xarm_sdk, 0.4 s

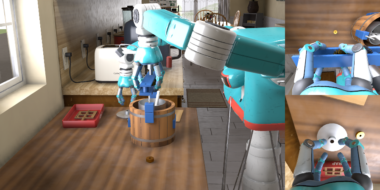R 542 -303 71, 0 -1 -100, 72 70 -1, 44, tips 0 -28 123, 28 0 123, 0 29 123, -29 0 123. L 436 197 271, 0 -3 -100, 61 -79 2, 47, tips 0 30 122, 30 0 121, 0 -29 122, -29 0 122. Base. Camera 429 1207 534, 3 -96 -28, -100 -2 -3
right.set_servo_cartesian([541.5, -303.1, 71.0, -179.5, 0.5, 134.3])
right.set_gripper_position(296)
right.move_thumb(0.0, -28.4, 122.9)
right.move_index(28.1, 0.0, 122.8)
right.move_middle(0.0, 28.9, 123.3)
right.move_ring(-28.5, 0.0, 123.0)
left.set_servo_cartesian([435.8, 197.2, 271.2, 178.7, 0.8, 37.6])
left.set_gripper_position(314)
left.move_thumb(0.0, 30.4, 121.9)
left.move_index(29.9, 0.0, 121.4)
left.move_middle(0.0, -29.5, 121.8)
left.move_ring(-29.2, 0.0, 121.5)
base.move(0.0, 0.0, 0.0)

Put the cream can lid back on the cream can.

right.set_servo_cartesian([542.2, -304.7, 36.9, -179.6, 0.5, 134.3])
right.set_gripper_position(257)
right.move_thumb(0.0, -24.3, 123.5)
right.move_index(24.9, 0.0, 123.4)
right.move_middle(0.0, 24.9, 123.4)
right.move_ring(-24.3, 0.0, 123.6)
left.set_servo_cartesian([435.3, 197.0, 273.3, 178.4, 1.1, 37.6])
left.set_gripper_position(213)
left.move_thumb(0.0, 0.3, 106.8)
left.move_index(-13.1, -1.0, 91.5)
left.move_middle(5.0, 13.5, 91.8)
left.move_ring(11.8, -1.0, 90.7)
